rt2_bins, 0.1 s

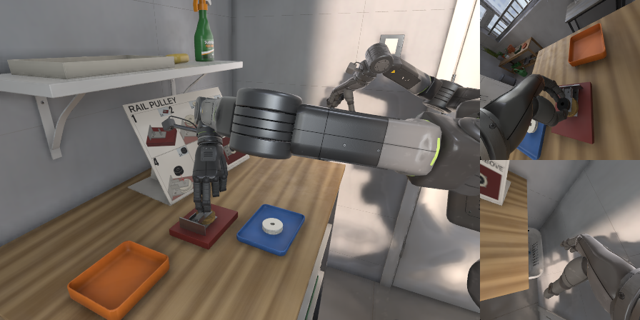R 566 -85 184, 0 0 -100, 100 0 0, 96, tips 15 -12 123, 21 106 124, 4 106 125, -13 107 122, -28 104 102. L 435 520 68, 0 0 -100, 88 -48 0, 23, tips 14 -28 124, 23 -67 125, 5 -66 125, -10 -43 56, -22 -42 51. Base. Camera -94 742 419, 79 -48 -39, -52 -86 0

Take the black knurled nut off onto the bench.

0 128 128 128 128 128 128 0 128 128 128 128 128 128 128 128 128 128 128 128 128 128 128 128 128 128 128 128 128 233 128 128 128 128 128 128 128 128 128 128 128 128 128 128 128 128 128 128
